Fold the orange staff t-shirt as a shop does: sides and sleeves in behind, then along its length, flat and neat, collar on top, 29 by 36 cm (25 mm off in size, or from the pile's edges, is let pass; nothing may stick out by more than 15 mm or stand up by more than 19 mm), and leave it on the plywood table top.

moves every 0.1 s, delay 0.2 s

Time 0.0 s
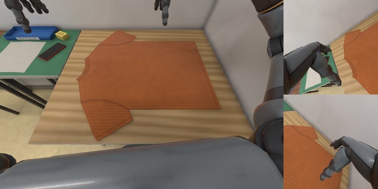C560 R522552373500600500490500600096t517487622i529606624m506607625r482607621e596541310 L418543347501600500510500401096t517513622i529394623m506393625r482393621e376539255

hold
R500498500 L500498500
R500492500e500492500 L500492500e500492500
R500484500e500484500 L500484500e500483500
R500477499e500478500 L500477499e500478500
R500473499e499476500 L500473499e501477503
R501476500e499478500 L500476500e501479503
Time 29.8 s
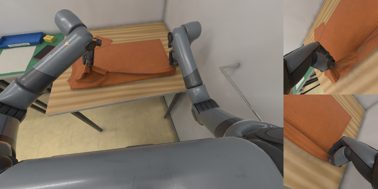C560 R552624376510592461484540590000t518543621i525559625m506560625r487553621e567605292 L434605361481593470507471405000t516463624i524448625m506448624r487452621e396579280

R498504507496500500500 L496513522495507497500
R498504507496499500500 L497514521496508496500
R498505507496499500500 L498515519496507496500
R499505507496500499500 L497516518496506497500
R499505506496500499500 L497517518496507497500
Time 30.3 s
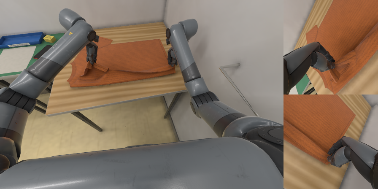C560 R551626380510588454484547587000t518543621i525559625m506560625r487553621e565600298 L432612373483591463491461408000t516463624i524448625m506448624r487452621e402577287

R499505506496500500500 L498517517496506497500
R499505506496500500500 L498518515497505497500
R499506505496500500500 L498518513497505497500
R499505504497499500500 L499517511497505498500
R499505503497499499500 L499516510498504498500
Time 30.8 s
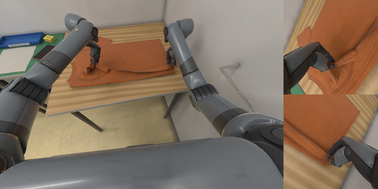C560 R551629383511584447484554582000t518543621i525559625m506559625r487553621e563595303 L431622382484589458479455413000t516463624i524448625m506448624r487452621e410575295

R499505502497500499500 L499514508499503498500
R499503502498500500500 L499511507499503499500
R500502501 L499507503
R500501501
hold
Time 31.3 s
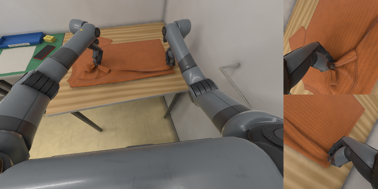C560 R550631385512581442484559579000t518543621i525559625m506559625r487553621e561591307 L430629387485588455472452417000t516463624i524448625m506448624r487452621e419573300

hold
L500500500
hold
hold
R500500499502500501500t503521490i499483493m500491496r500501500 L500500501502500499500t505468485i498519491m500507496r500498500
R500500499506500501500t501506497i500493497m500498498r499507500 L500501501504500498500t502485493i500505497m500497499r499493500
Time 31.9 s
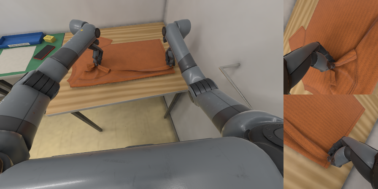C560 R550631385512581443484559579000t518543621i525559625m506559625r487553621e561591307 L430630387484588455472453417000t516463624i524448625m506448624r487452621e419573300

R500500499508500502500t499488502i501505500m500507500r499514500 L500502501506499498500t501505498i501489500m500489499r498483500
R500500499509500502500t499482503i501510500m500509500r499511500 L500502501508499497500t500514500i501485500m500488500r498481500
R501500499511501502500t499480503i501511501m500509501r499509500 L499502501508499497500t500517501i502482500m500485501r499487500
R500501498512501502500t500489501i501506500m500504500r500505500 L499502501508499497500t500511501i501491499m500491501r499494500
R500501498511500503500t500497500 L500502501509499497500t500503500i500498499m500496500
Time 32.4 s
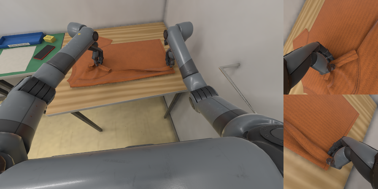C560 R550632385510588454483547587019t517530623i525566625m506567624r486565621e563596302 L430631388488593465471463412017t517470623i525436625m506437624r486434621e415576297

R500501499511500503500 L500502501509499497500
R500501499511500502500 L499503502508499497500
R500502499510500502500 L500503502508499497500
R500502499509500502500 L500502501507500498500
R500501499507500502500 L500502500505500498500
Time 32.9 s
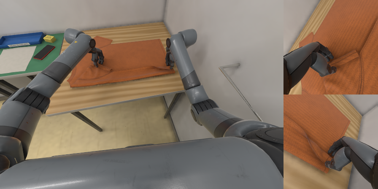C560 R550633385505597474481526595028t517524624i526569624m506569624r485569621e566605292 L430632389494598480472479406029t517476624i526431624m506431624r485431621e409582290

R500500499504500501500
R500500500 L500500500501500500500
hold
hold
hold
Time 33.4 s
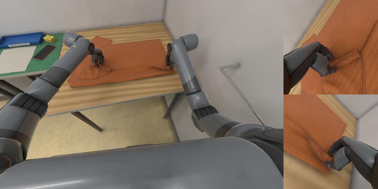C560 R550633385503598483481517597028t517524624i526569624m506569624r485569621e567608287 L430633390496599486471486405029t517476624i526431624m506431624r485431621e407584286

R500500501504500501500 L500501501504499498500
R500500502508500501500 L501502503508498497500
R499500503508500501500 L501502504509497498500
R499500504508500502500 L502501505508497498500
R499501506507500501500 L502501507506498498500
R499501507505500501500 L503501508504499499500
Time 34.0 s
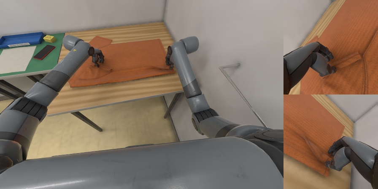C560 R549633387502600491481509598028t517524624i526569624m506569624r485569621e567610284 L430633392499600496474496404029t517476624i526431624m506431624r485431621e406587283

R499501508504500501500 L504500510503499499500
R498500509503500501500 L504500512503499499500
R497499511503500501500 L504500513503499500500
R497500512503500501500 L504500514502499500500
R498500512503500500500 L504500514502499500500
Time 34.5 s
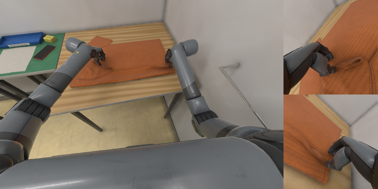C560 R549633391500600501480499598028t517524624i526569624m506569624r485569621e567611283 L432633397502600504477504403029t517476624i526431624m506431624r485431621e408588284

R498500511503500500500 L504500514502499500500
R498500511 L504500513502500500500
R498500511502500501500 L503499512502500500500
R498499511503500501500 L502499510503499499500
R498498510 L501498509503500499500
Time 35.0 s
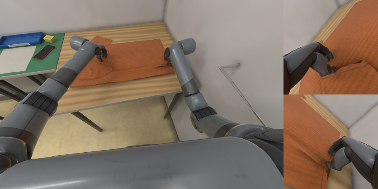C560 R547634398499600505480494598028t517524624i526569624m506569624r485569621e566609286 L434634405502600507478507403029t517476624i526431624m506431624r485431621e414586290

R497494509502500500500 L501495508503500499500
R497491508503500500500 L500491507503500500500
R497486507503500500500 L500486506503500500500
R497482507502500501500 L500482506503500499500
R498480507502500501500 L500479505503500499500e494493502
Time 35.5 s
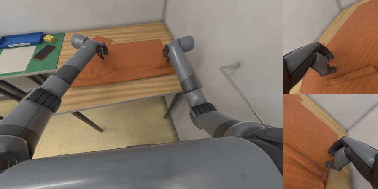C560 R546631403498599510480490598028t517524624i526569624m506569624r485569621e565607289 L435632410503599512478513403029t517476624i526431624m506431624r485431621e416585292

R498481507 L500480504
R499487504501500500500 L499488502501500500500
hold
L500500500
hold
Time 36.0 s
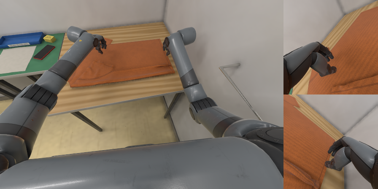C560 R545622407497599513480487597028t517524624i526569624m506569624r485569621e565604293 L435622413504599517479517404029t517476624i526431624m506431624r485431621e415582293

R500500498499500500500t500497500i500503500m500503500r500503500
R502500488495500499500t500495500i500505500m500505500r500505500
R505500477490500498500
R506500474489500497500
R506501474489500497500
R505503476489500498500
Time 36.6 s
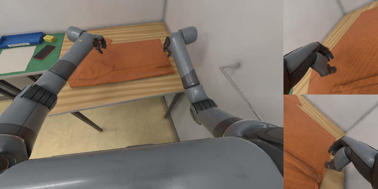C560 R546622401499600506480494598037t517520624i526573624m506573624r485573621e565605292 L435622413504599517479517404029t517476624i526431624m506431624r485431621e415582293

R505503479489500499500
R504503481490500498500
R504503483492500498500
R503505485493500499500
R503506487493500499500
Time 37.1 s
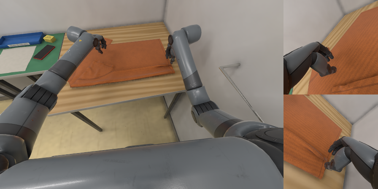C560 R549623388503599486481514597038t517519624i526574624m506574624r485574621e567606290 L435622413504599517479517404029t517476624i526431624m506431624r485431621e415582293

R502509488494499499500
R502513489494499498500
R502515491495500499500
R502515493496500499500
R501510496497500499500
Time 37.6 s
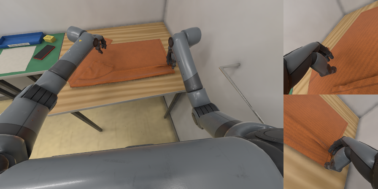C560 R550628380505596474481526594038t517519624i526574624m506574624r485574621e567607289 L435622413504599517479517404029t517476624i526431624m506431624r485431621e415582293

R500505499
R499502503
R498501506
R498500508
R498500508
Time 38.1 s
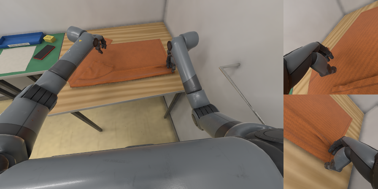C560 R551633379506595470481531593038t517519624i526574624m506574624r485574621e567607288 L435622413504599517479517404029t517476624i526431624m506431624r485431621e415582293

R498500509
R498500510
R498500510
R498500510
R498500511
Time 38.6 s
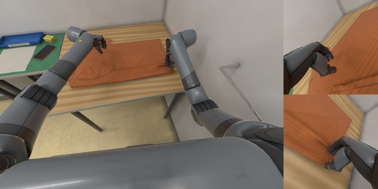C560 R550633384506595470481531593038t517519624i526574624m506574624r485574621e566605292 L435622413504599517479517404029t517476624i526431624m506431624r485431621e415582293

R498499512
R498500512
R497500512
R497499512
R498499512
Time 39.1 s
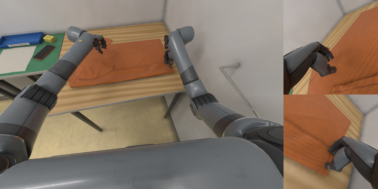C560 R548633390507595470481531593038t517519624i526574624m506574624r485574621e565601297 L435622413504599517479517404029t517476624i526431624m506431624r485431621e415582293

R497495512503500501500
R497490512505500501500
R497485512507500502500
R497481512509500502500
R497479511511500502500
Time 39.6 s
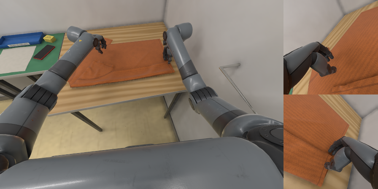C560 R547631397506596473481528594038t517519624i526574624m506574624r485574621e563597302 L435622413504599517479517404029t517476624i526431624m506431624r485431621e415582293

R497479511511500502500
R498487506507500501500
hold
R500500500
hold
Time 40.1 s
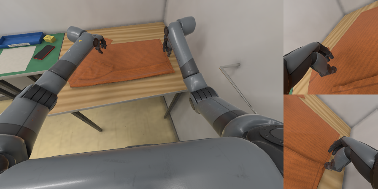C560 R545621403502599490480510597038t517519624i526574624m506574624r485574621e564597301 L435622413504599517479517404029t517476624i526431624m506431624r485431621e415582293

R500500500
B506500501
B517500502
B529500504
B539500507
B547501509
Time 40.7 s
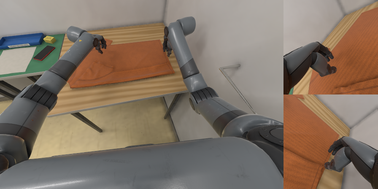C560 R545620404502600491480510598038t517519624i526574624m506574624r485574621e563597303 L435621413504598517479518404029t517476624i526431624m506431624r485431621e414582295

B553501509
B557501508
B558501506
B557501506
B553500504
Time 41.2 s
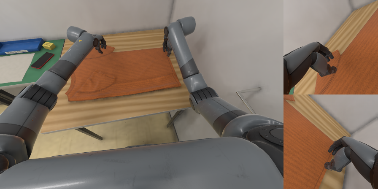C560 R545621403503599490480510597038t517519624i526574624m506574624r485574621e564597301 L435622413504599517479517404029t517476624i526431624m506431624r485431621e415582293

B546500504
B537500504
B526500504
B515500502
hold
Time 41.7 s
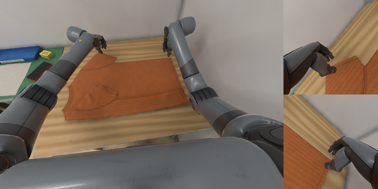C560 R545621403503599490480511597038t517519624i526574624m506574624r485574621e564597300 L435622412504599516479517404029t517476624i526431624m506431624r485431621e415582292

hold
hold
hold
hold
hold
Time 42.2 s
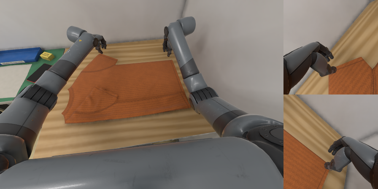C560 R545621404503599490480510597038t517519624i526574624m506574624r485574621e564597302 L435622413504599517479517404029t517476624i526431624m506431624r485431621e415582294

hold
hold
hold
hold
R503504498501501500500 L499504499499502500500t500504500i500496500m500496500r500495500
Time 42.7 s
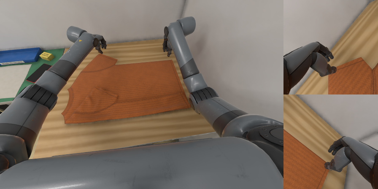C560 R545621403503599490480510597038t517519624i526574624m506574624r485574621e564597301 L435622413504599517479517404029t517476624i526431624m506431624r485431621e415582293

R506508496502501500500 L498507498497503501500t500505500i500495500m500495500
R508511494502502501500 L497509497496504502500t500504500
R509512493502502501500 L497511497495505502500
R509513493503502501500 L497513497495506501500
R510514493503503501500 L496512497495506501500
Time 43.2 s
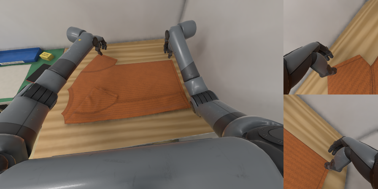C560 R547624402502600492482508598038t517519624i526574624m506574624r485574621e565600298 L434625412503599513474513404037t517480624i526426625m506426624r485426621e415581294

R510514493503503500500 L496513497495506502500
R509513494503502500500 L497512497495505502500
R508512494503502501500 L497510497496505502500
R506509495 L497507498497504501500
R503505497501501500500 L499504499498502500500
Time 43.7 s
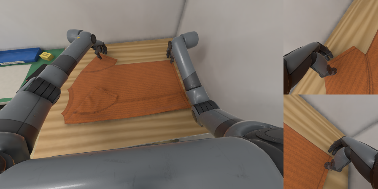C560 R552631398501600498486502599038t517519624i526574624m506574624r485574621e567606290 L432632410501600503464503407038t517480624i526426625m506426624r485426621e419578298

hold
hold
hold
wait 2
R500501500 L500501500
R500503500 L500503500
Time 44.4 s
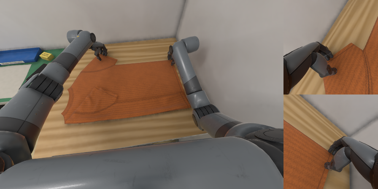C560 R554634397500600500488500599038t517519624i526574624m506574624r485574621e568608288 L431634409500600500460500408038t517480624i526426625m506426624r485426621e421576300

R500504500 L500503500
R500503500 L500503499
R500503499 L500503499
R500503499 L500503500
R500503500 L500504500
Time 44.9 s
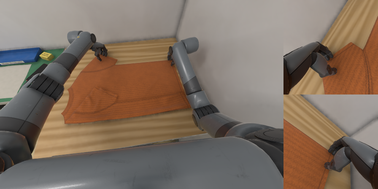C560 R554635397500600500488500599038t517519624i526574624m506574624r485574621e568608287 L431635409500600500460500408038t517480624i526426625m506426624r485426621e421576300

R500504501
R500505501
L500505500m500500501
L500505500
Li500500501
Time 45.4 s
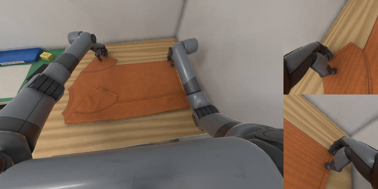C560 R554636398500600500488500599038t517519624i526574624m506574624r485574621e568608288 L431636410501600501460501408038t517480623i526426624m506426624r485426621e422576300

Rm500501501
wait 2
Rt500503500i500498500m500498500r500497500 Lt500497500i500504500m500504500r500504500
R500505499t500505500i500496500m500495500r500495500 L499506498t500495500i499507500m500506500r501506500
R501505498r500495500 L498506497
R501505497t500505500i500496500m500495500r500494500 L498506497t500495500i499507500m500506500r501506500
R501505497t500505500i500496500m500495500r500494500 L498506497t500496500i499507499m500506500r501506500
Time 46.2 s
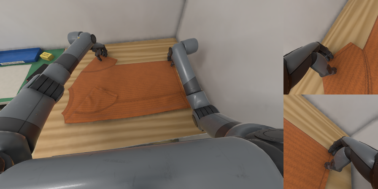C560 R554636397500600500488500599034t517521624i526571624m506571624r485570621e568608288 L431635410501600501460501408031t517478624i526430625m506430625r485431621e421577300

R501505497t500504500i500496500m500495500r500494500 L498506496t500496500i499508499m500506500r501506500
R501505497t500504500i500496500m500495500r501494500 L497506496t500495500i499507500m500506500r501506500
R501505497t500504500i500496500m500495500r501494500 L498506496t500496500m500506500r501506500
R501505497t500504500i500496500m500495500r501494500 L498506496t500496500i499505500m500506500r501506499
R501505497t500504500i500496500m500495500r501494500 L498506496t500495500i499507500m500506500r501506499
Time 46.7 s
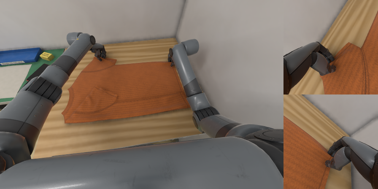C560 R554636396500600500488500599021t517527623i525566624m506563624r486561621e568609286 L431635408501600501460501408015t517471624i525440625m506439625r486440621e419578299

R500505497t499504500i500496500m500495500r501494500 L497506496t500495500i499507500m500506500r501506500
R500505497t499504500i500496500m500495500r501494500 Lt500495500i499507499m500506500
R501505497t500504500i500496500m500495500r501494499 L498507497t500494500i499508498m500506499r500505500
R501505497t500504500i500495500m500495500r500495499 L498506496t500494499m500506499r500505500
R501505497t500504500i500495500m500495500 L498506496t500493499m500501499
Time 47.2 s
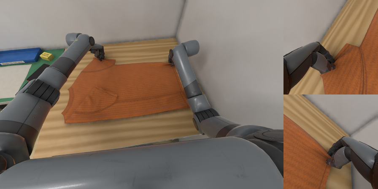C560 R554636394500600501488499599008t517534623i525560625m506556624r487552621e568610285 L430635407501600501460501408002t517466624i524448625m506448625r487448621e417579297

Rt500504500i499495500m500495500r500498500 L498506497t502485496i499508497m500505498
Rt500504500i499494500m500494500 Lt503473489i499515493m500509495
Ri499493499m500499499 Lt505464483i498521490m500513494
Rt500501499i499492498m500500499
Rt501515495i499491496m500494497
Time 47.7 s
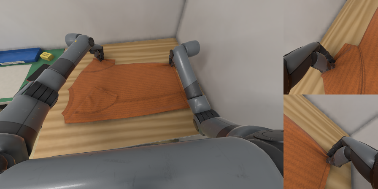C560 R555636393500600501488499599001t517535624i524555626m506551626r487547621e568610284 L430635406500600501460501408000t516463624i524449625m506448625r487452621e416580296

R500505500t503527489i499484493m500489496 L499507499i498522489
Rt504536483i498480490m500487494
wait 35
R501503500 L499503499499500501500
R501501499 L499499498499499501500
R501499499499500500500m500487493 L499495498499499501500
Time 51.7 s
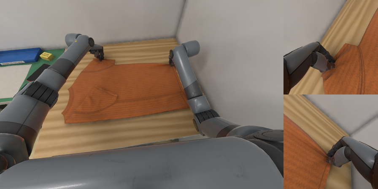C560 R554636393500600501488499599000t517537624i524553625m506552626r487547621e568610284 L430635406500600501460501408000t516463624i524449625m506449626r487452621e416580296

R501496498 L500490496500498502500t506466483
R501494498 L501486495500498502500
R501493497 L501486494500498502500
R501493497 L501485492501497502500
R501493497501500500500 L501483490502496502500
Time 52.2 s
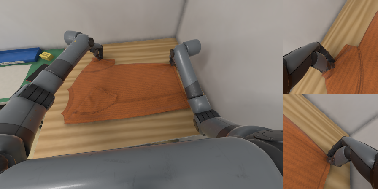C560 R555634392500600500488500599000t517538624i524552625m506552626r487547621e569610283 L429631403497600500462499407000t516462624i524449625m506449626r487453621e413580293

R501493496502500500500 L501481487502495502500
R501493495503500501500 L501480485503494502500
R501493494504500501500 L502480482504492502500
R501493494504500500500 L502480480504492503500
R502494494504500500500 L502482479504492503500
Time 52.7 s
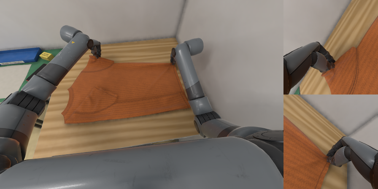C560 R555631390500600503488497599000t516539623i524552625m506551626r487547621e570611281 L430621397493600504470501404000t516462624i524449625m506449626r487453621e405582286

R502494494504500501500 L503483479503491503500t506466483
R502495493504500501500 L503484479503491503500
R501495492504500501500 L503485478503491503500m500513493
R501496492504500501500 L503487478503491503500
R502496492504500500500 L503488478503491503500e493501490
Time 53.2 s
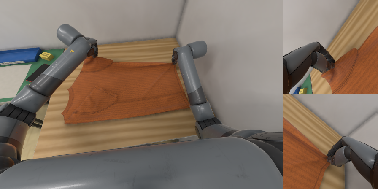C560 R556627387499599511488489599000t516539623i524552625m506551626r487547621e570614276 L431611386486599509486507401000t515462624i524449625m506449626r487453621e399586277

R502497492504500500500 L503490478503491504500
R501496492504500501500 L503491478502491504500
R501497493504500501500 L503492479502491503500
R502498493503500500500 L503493481502492503500
R501498494503500500500 L503494483502493503500
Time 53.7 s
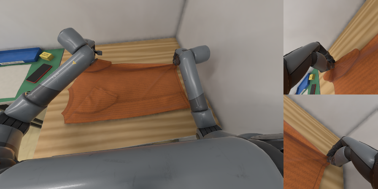C560 R557625383497598518488481598000t516539623i524552625m506551626r487547621e571616269 L432605374478597512503513401000t515462624i524449625m506449626r487453621e396587271

R501499495 L502495486501494502500
R501499497501500500500 L501498492500496501500
L501500498500499501500
L500500500
hold
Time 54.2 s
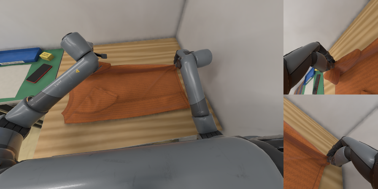C560 R557624380497597523488477597000t516539623i524552625m506551626r487547621e571617265 L433602365472595512515517403000t515462624i524449625m506449626r487453621e396589270

hold
hold
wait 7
R500500497502500500500 L501501493501498499500
R501500495503500500500 L503502486503496499500
R501500493503500501500 L504502481504495499500
